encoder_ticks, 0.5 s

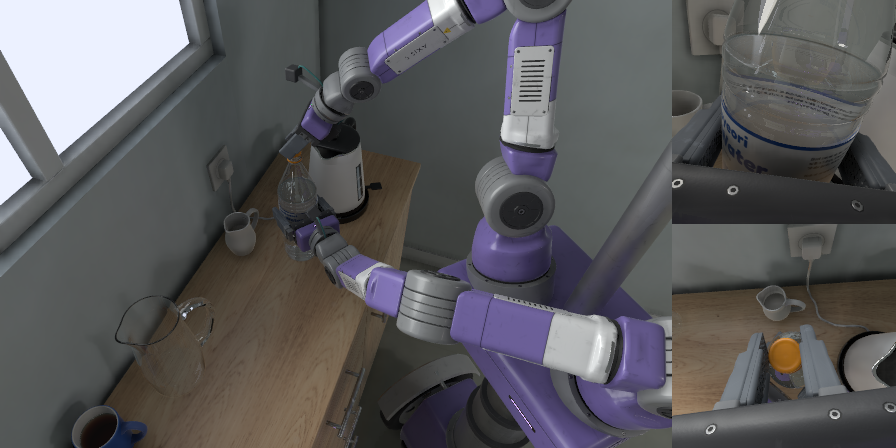R joints 28 -11 -17 129 139 -13 22, 309 -506 331, 48 -37 -79, -61 -79 0, 30. L joints -39 103 27 61 129 34 -8, 305 -515 144, 9 -99 -11, -100 -9 0, 90. Torso joints 295. Camera 548 234 951, -28 -61 -74, -91 42 0
2363,1923,1851,3516,3633,1904,2297,30,1603,3221,2354,2737,3516,2440,1956,90,295

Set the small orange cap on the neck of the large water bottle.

2363,1928,1849,3513,3633,1907,2298,0,1604,3221,2355,2737,3515,2440,1957,80,295
